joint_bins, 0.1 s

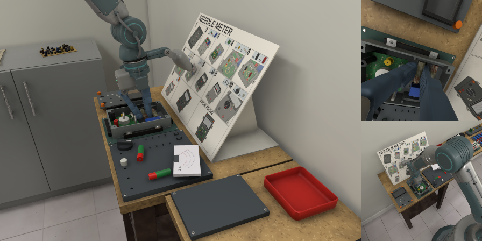R joints 5 44 102 -2 29 99, 610 -57 7, 10 -3 -99, 97 -22 10, 12. Torso joints 162. Base. Camera 282 -766 431, 46 73 -50, 84 -55 -3

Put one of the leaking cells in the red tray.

128 126 129 128 129 128 0 128 128 128 128
